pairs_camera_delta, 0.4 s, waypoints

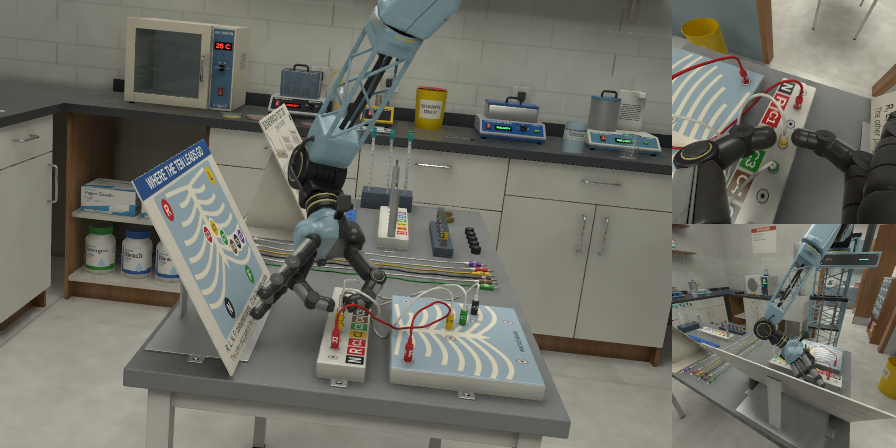R 7 130 1293, 14 81 -57, -96 -2 -27, 16, tips 0 -21 158, 30 123 159, 0 18 160, -30 124 157. Camera 1298, 9 -97 -24

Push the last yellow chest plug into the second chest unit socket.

position x=-1 y=-1 z=-1 rotation rx=+0.2 ry=-0.3 rz=-0.2 grip=-5 thumb thumb_x=+0 thumb_y=+4 thumb_z=+0 index index_x=+0 index_y=+2 index_z=-2 middle middle_x=+0 middle_y=-3 middle_z=+0 ring ring_x=+0 ring_y=-1 ring_z=+1
